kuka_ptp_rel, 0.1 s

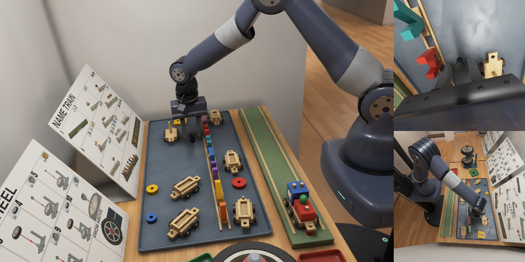R joints 28 51 72 0 56 59, 529 -248 39, 0 0 -100, 100 6 0, 36. Torso joints 448. Base. Camera 518 661 601, -1 -85 -52, -99 7 -10

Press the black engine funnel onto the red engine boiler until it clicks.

; hold
